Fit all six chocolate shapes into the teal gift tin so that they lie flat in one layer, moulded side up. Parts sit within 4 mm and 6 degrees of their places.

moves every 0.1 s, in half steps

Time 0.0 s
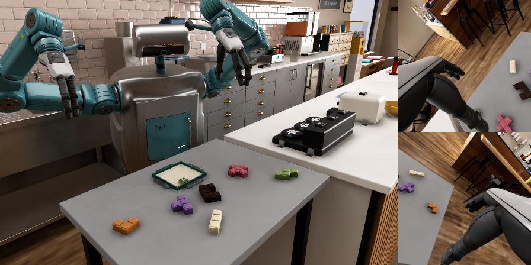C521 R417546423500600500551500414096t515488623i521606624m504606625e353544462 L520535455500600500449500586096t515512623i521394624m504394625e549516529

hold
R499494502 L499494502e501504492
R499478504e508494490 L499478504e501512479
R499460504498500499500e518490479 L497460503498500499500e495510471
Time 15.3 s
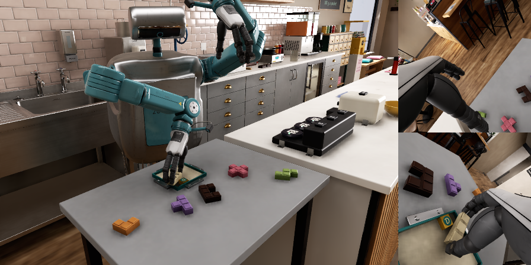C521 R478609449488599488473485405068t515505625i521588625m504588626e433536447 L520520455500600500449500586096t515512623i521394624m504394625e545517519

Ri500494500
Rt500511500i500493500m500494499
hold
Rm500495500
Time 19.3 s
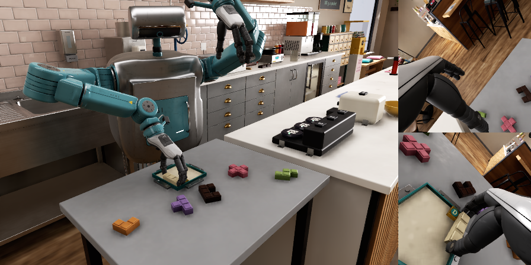C521 R476610448500600500571500430066t516506625i521587625m504587625e394533442 L520520455500600500449500586096t515512623i521394624m504394625e545517519

R501504498
hold
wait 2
R500500500t500505500i500497500m500498500
Rt500501500i500499500m500499500
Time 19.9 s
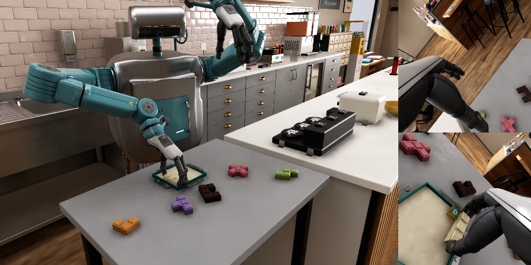C521 R476610448500600499572500430067t515505625i521587625m504587625e394534442 L520520455500600500449500586096t515512623i521394624m504394625e545517519

Rt500499500i500501500m500501500
Rt500499500i500502500m500502500
Rt500498500i500503500m500503500
Rt500497500i500503500m500503500
Rt500496500i500503500m500503500
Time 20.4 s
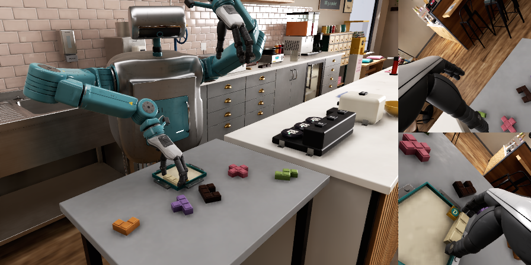C521 R476610448500600500571500430074t515502624i521591625m504590626e394534442 L520520455500600500449500586096t515512623i521394624m504394625e545517519

Rt500498500i500503500m500503500
hold
hold
Rm500501500
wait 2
R500494500 L504506501500502500500t500495501i500505501m500506500
R500486500e501484503 L508516501500504500500t500489501i500511501m500511500e516508508
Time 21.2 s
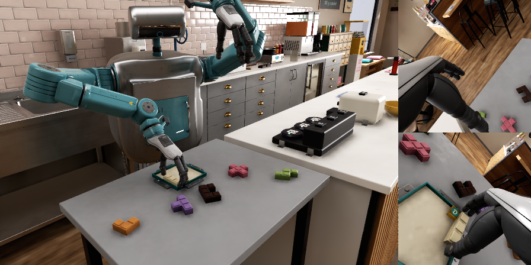C521 R476610448500600500571500430078t515500624i521593625m504593626e394534442 L521520455500600500449500586096t515511623i521396625m504395625e545518519

R502472501 L523536501500510500500t500489501i500512501m500512500e539514522
R500462500502500501500 L535558501500516500500t500488500i500512500m500512500e559520537
R491454495 L547578503500522500500t500497500i500499500m500501500e573532548
R478454490 L551590504500526500500t500488501i500507501m500504500e571552545
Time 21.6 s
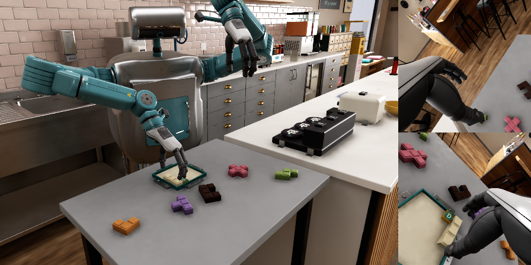C521 R476602447500600500571500430078t515500624i521593625m504593626e392528444 L527532455501600500459501591074t515497624i521409626m504408625e556522526

R454456480 L554594503499528502500t500497500i500502500e564566541
R432460471 L554594503499526502500t500496500i500502500m500505500
R415460465 L554592503500526500500i500501499m500505500
R409460463 L554594503500526500500i500502500
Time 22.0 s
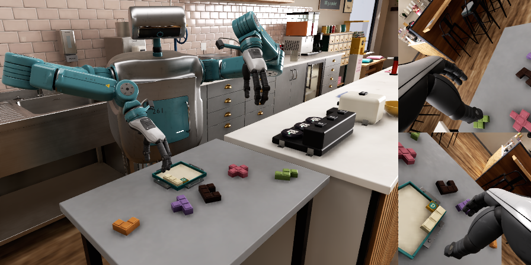C521 R463593442500600500571500430078t515500624i521593625m504593626e374527449 L539551456500600499478501597066t515493625i521411626m504412625e568536535

R408460461 L554594503500526500500i500503500
R408462461 L556594504500526500500t500489499i500506500m500504499
R408460461 L554592503500526500500t501475497i500515499m500508499
R406460460 L554592503500526500500t500498500i500501500m500501500
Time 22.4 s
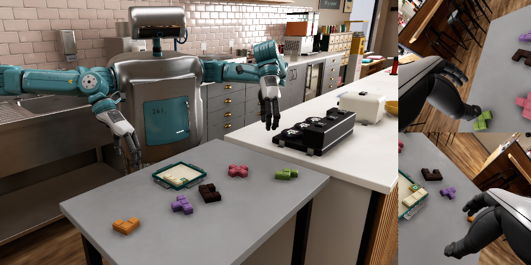C521 R443585434501600500571500430078t515500624i521593625m504593626e353535461 L550571456500600499497501600049t516483624i521419626m504417625e575550544

R406460460 L556594504500526500500t499510501i500495500m500497501
R408460461 L556594504500526500500t499515501
R417464466 L551594504500526500500
R430470470 L546590503500522500500
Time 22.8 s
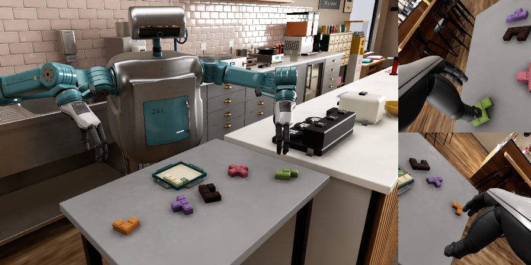C521 R424577426501600500571500430078t515500624i521593625m504593626e342545472 L561591457500600500516500599061t515491625i521414626m504415626e576560550

R452480480 L533574503501516498500
R474490489 L518552502501510498500
R491496495 L508530501
L503512499
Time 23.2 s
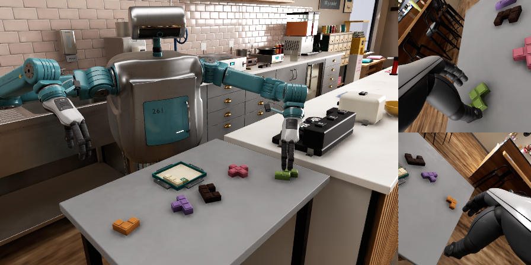C521 R417574423500600500572500430078t515500624i521593625m504593626e340548474 L566603457500600500524500597062t515492625i521414626m504415626e576565551

R500500500 L500504500500500500500
hold
hold
hold
L501508498
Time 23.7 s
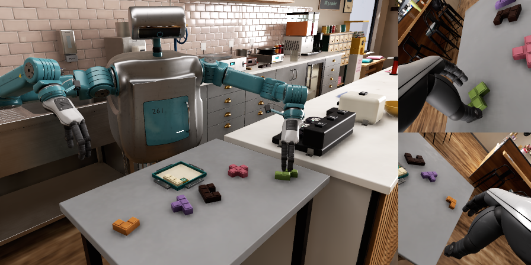C521 R417574423500600500571500430078t515500624i521593625m504593626e340548474 L566603457500600500524500597062t515492625i521414626m504415626e576565551

L499518497t500499500i500502500m500502500
L498528499t500496500
L500530500t500498500i500501500m500502500
L500528500
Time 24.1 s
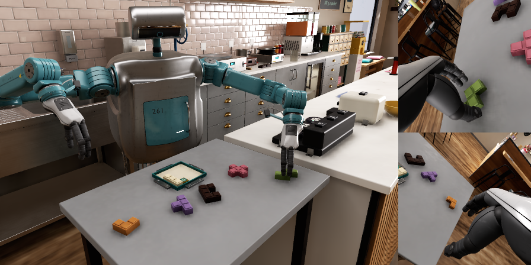C521 R417574423500600500571500430078t515500624i521593625m504593626e340548474 L566608457500600500524500597058t515489625i521416626m504416626e575568551

L500522500500502500500t500495500i500503500m500502500
L500512500t501500500i500500499m500501500
Lt500496500i500503500m500502500
Lt500501500i500501500m500501500
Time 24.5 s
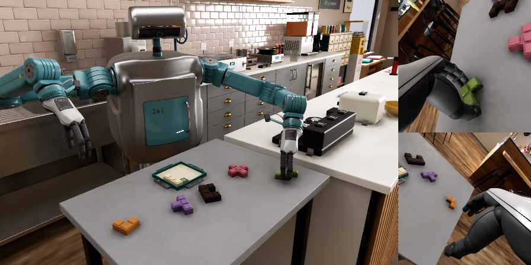C521 R417574423500600500571500430078t515500624i521593625m504593626e340548474 L566611457500600500525500597054t515487625i521418625m504418626e575569551

L500500500t500498500i500503501m500503500
Lt500496500i500505500m500505500
Li500505500m500505500
Lt500496500i500505500m500506500
Lt500496500i500505500m500506500
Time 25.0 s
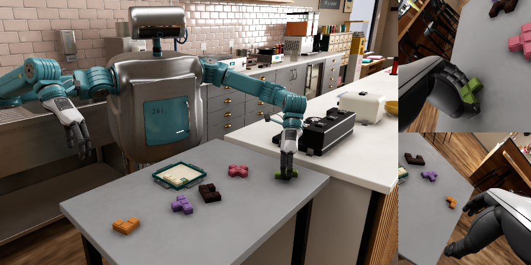C521 R417574423500600500571500430078t515500624i521593625m504593626e340548474 L566611457500600500525500597045t515484625i521423626m504423626e575569551

Lt500501500i500505500m500501500
Lt500498499i500502499m500501499
Lt500493499i500503499m500502499
Lt501487498i500505499m500504499
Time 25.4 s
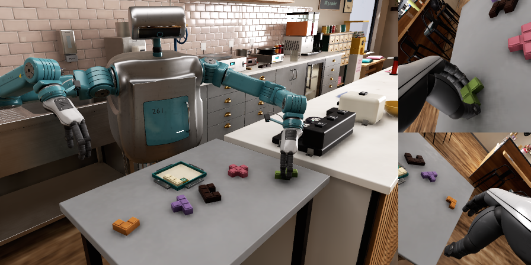C521 R417574423500600500571500430078t515500624i521593625m504593626e340548474 L566611457500600500525500597044t515484624i521425625m504425625e575569551

hold
Li500506499m500505499
Li500507499
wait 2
L500494500
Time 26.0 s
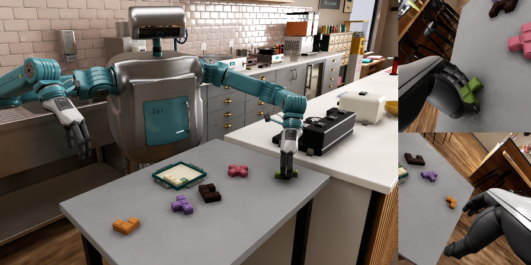C521 R417574423500600500571500430078t515500624i521593625m504593626e340548474 L566611457500600500525500597042t516483624i521425625m504425625e575569551

L500484500
L498470499
L492458499
L472454501500504500500
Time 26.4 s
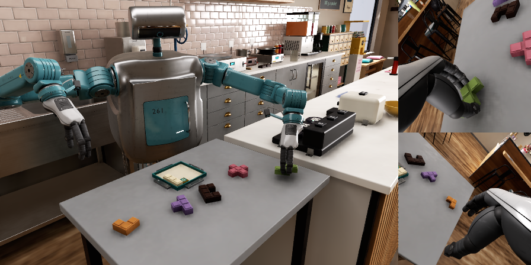C521 R417574423500600500571500430078t515500624i521593625m504593626e340548474 L565606457500600500525500597042t516483624i521425625m504425625e575567551

L449460502500508500500
L422474501500512500500e500490487
L405488500500516500500e496496482
L396496501500518500500e491502478
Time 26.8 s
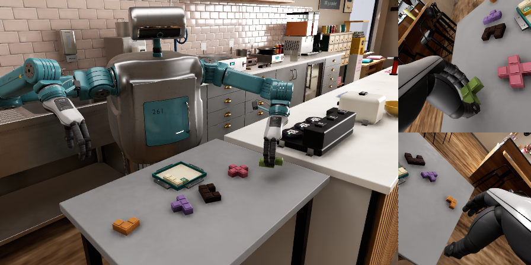C521 R417574423500600500571500430078t515500624i521593625m504593626e341548474 L551600457500600500533500594042t516483624i521425625m504425625e575565549

L394498502500516500500
L394500502502516501500
L394500502501518503500
L394500502499518502500
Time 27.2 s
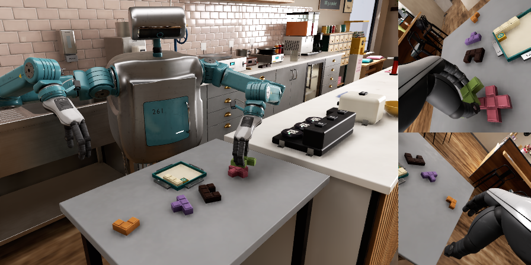C521 R417574423500600500571500430078t515500624i521593625m504593626e340548474 L528600458500600500544500590042t516483624i521425625m504425625e571566542

L394500502500518500500
R500500500 L394500502500516500500
L392500500499516502500
L392500502499518502500
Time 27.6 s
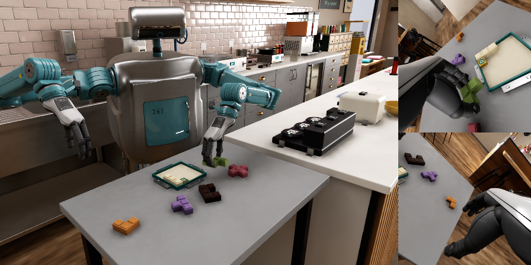C521 R417574423500600500571500430078t515500624i521593625m504593626e341548474 L506600458500600500555500584042t516483624i521425625m504425625e564568532

L394500502500518500500e456498449
L396500503500516500500
L396500501500516500500
L401504501500516500500
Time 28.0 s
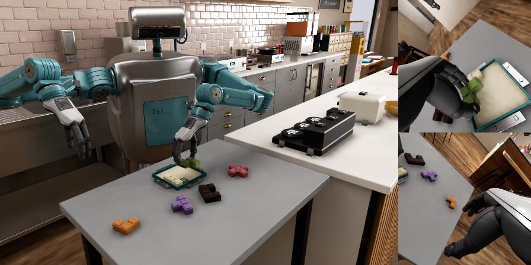C521 R417574423500600500571500430078t515500624i521593625m504593626e341548474 L483600459500600500565500576042t516483624i521425625m504425625e554568522

L411510502499514502500
L436514502499510502500
L461514502500506500500
L483510501500504500500
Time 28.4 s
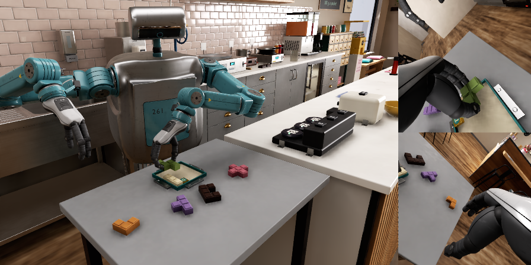C521 R417574423500600500571500430078t515500624i521593625m504593626e341548474 L469603459500600500570500571042t516483624i521425625m504425625e545570516

L496508501
hold
hold
hold
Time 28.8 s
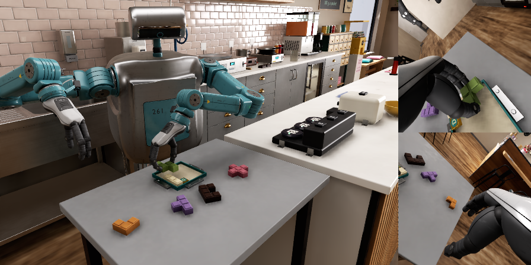C521 R417574423500600500571500430078t515500624i521593625m504593626e341548474 L469604459500600500571500570042t516483624i521425625m504425625e545570516

L500504500
L500508500500498500500
L500510500
L500510500
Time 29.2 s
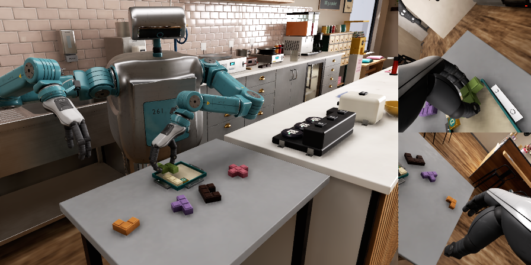C521 R417574423500600500571500430078t515500624i521593625m504593626e341548474 L469605459500600500570500571042t516483624i521425625m504425625e545571516

L500508500
L500508500
L501506498
L503506499
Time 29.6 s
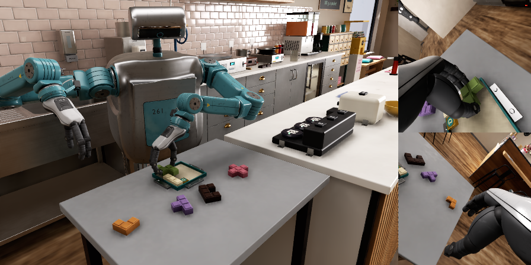C521 R417574423500600500571500430078t515500624i521593625m504593626e341548474 L469607459500600500570500571042t516483624i521425625m504425625e544572516

L501508498
L500512500
L498512499
L498508499
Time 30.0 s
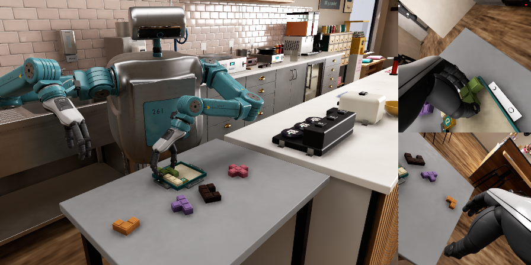C521 R417574423500600500571500430078t515500624i521593625m504593626e341548474 L469609459500600500570500571042t516483624i521425625m504425625e544573517

L498504499
L498504499
hold
L500500500
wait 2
Lt500495500i500503500m500502500
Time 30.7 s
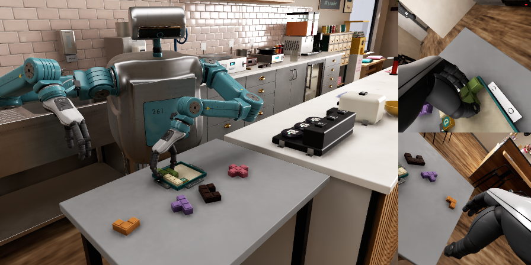C521 R417574423500600500571500430078t515500624i521593625m504593626e341548474 L468610459500600500570500571042t516483624i521425625m504425625e544574517

Lt501500500i500501500m500501500
Lt500501500i500499500m500499500
Lt500501500i500498500m500498500
Lt500501500i500497500m500497500
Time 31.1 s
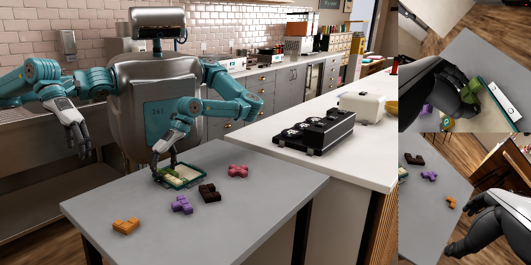C521 R417574423500600500571500430078t515500624i521593625m504593626e341548474 L468610459500600500570500571046t516485624i521424625m504424626e544574517

Lt500502500i500497500m500497500
Lt500503500i500496500m500495500
hold
Lt499502500
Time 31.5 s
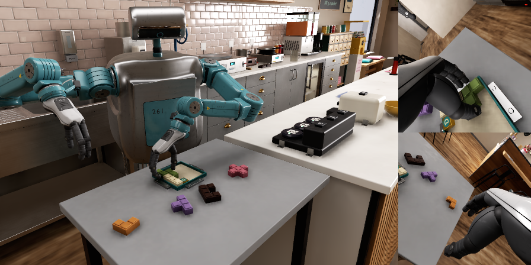C521 R417574423500600500571500430078t515500624i521593625m504593626e341548474 L468610459500600500570500571053t516487624i521420625m504419626e544574517

hold
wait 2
L500494500
L500486500
L500472500
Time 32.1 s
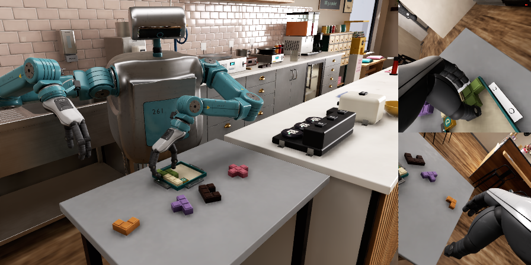C521 R417574423500600500571500430078t515500624i521593625m504593626e341548474 L468608459500600500570500571054t515488624i521419625m504418626e544573516

L500462500t500502500i500497500m500498500
L508458501500494500500t500508500i500491500m500493500
L522462503500486500500t500513500i500486500m500487500
L547478503500470500500t500514500i500486500m500486500
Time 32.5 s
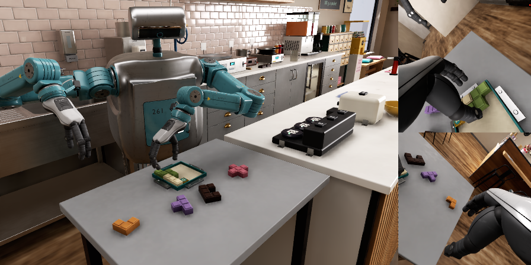C521 R417574423500600500571500430078t515500624i521593625m504593626e341548474 L470600459500600500567500574068t515495625i521411626m504412626e546569516

L568490506500454500500e544490527
L584498507500444500500
L590498509500440500500m500499499
L592500508500440500500
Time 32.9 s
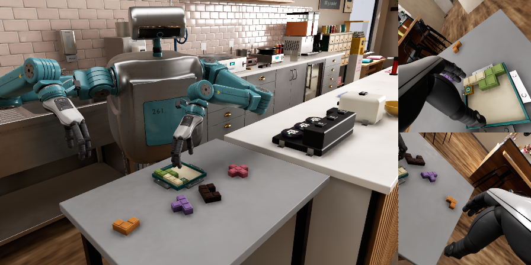C521 R417574423500600500571500430078t515500624i521593625m504593626e340548474 L487599460500600500535501594087t515504624i521402626m504402626e555568523

L592500508501438498500
L592502508501438498500
L592500510500438500500
L592502510502438501500
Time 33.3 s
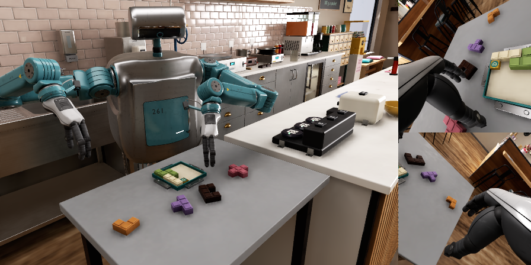C521 R417574423500600500571500430078t515500624i521593625m504593626e340548474 L506599462500600499491501600087t515504624i521402626m504402625e562569530

L590502507502440501500
L587506506501444498500e517496518
L578512507501448498500
L555516506501462498500
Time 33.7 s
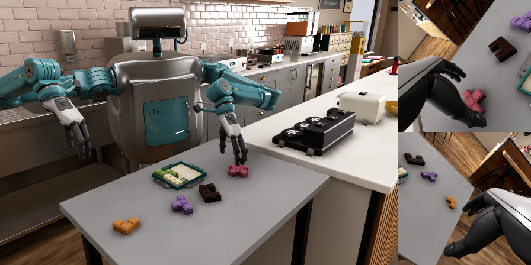C521 R417574423500600500571500430078t515500624i521593625m504593626e340548474 L524600464500600500451500587087t515504624i521402626m504402625e565569534

L533518503501478498500
L515514501500490500500
L504508499
L500502500
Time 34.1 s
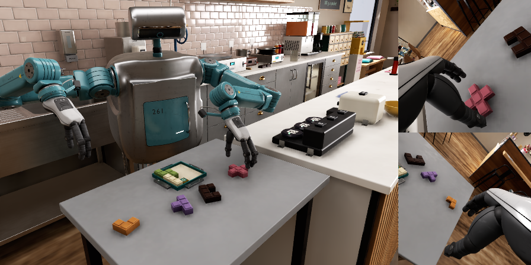C521 R417574423500600500571500430078t515500624i521593625m504593626e341548474 L529603464500600500442500581087t515504624i521402626m504402625e566571535

hold
hold
hold
L498510499
L498520499t500498500i500502500m500502500
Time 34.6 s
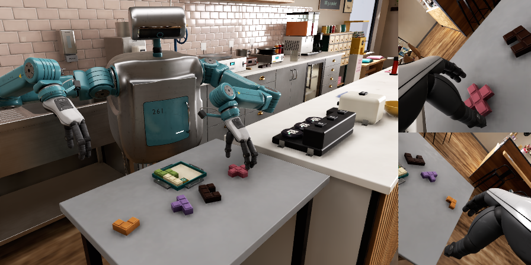C521 R417574423500600500571500430078t515500624i521593625m504593626e341548474 L529604464500600500442500582087t515504624i521402626m504402625e565571535

L498528499t500496500
L500530500t500498500m500503500
L500528500t500499500i500501500m500501500
L500522500t500495500i500504500m500503500
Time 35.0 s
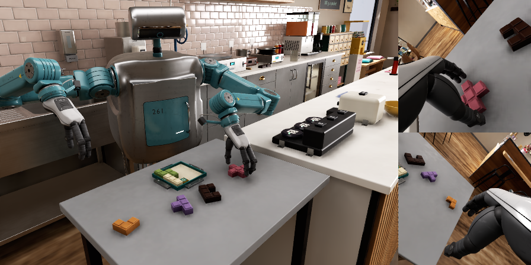C521 R417574423500600500571500430078t515500624i521593625m504593626e341548474 L529610464500600500442500582081t515501625i521405626m504405625e565574537

L500514500t500499500i499500500m500501500
Lt500495500i500502500m500503500
Lt500502500i500500499m500500501
Lt500498500i500502500m500503500
Lt500496500i500505500m500505500
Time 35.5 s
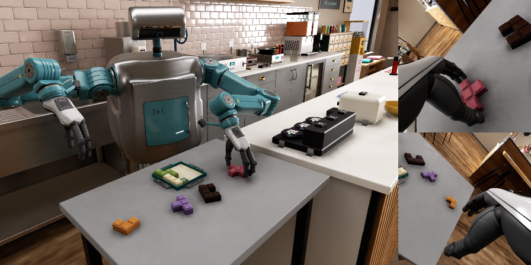C521 R417574423500600500571500430078t515500624i521593625m504593626e341548474 L529611464500600500442500582076t515498625i521407625m504408625e565575537

Lt500496500i500506500
Lt500496500i500505500m500505500
Lt500501500i500505500m500505500
Lt500499500i500501500m500501500
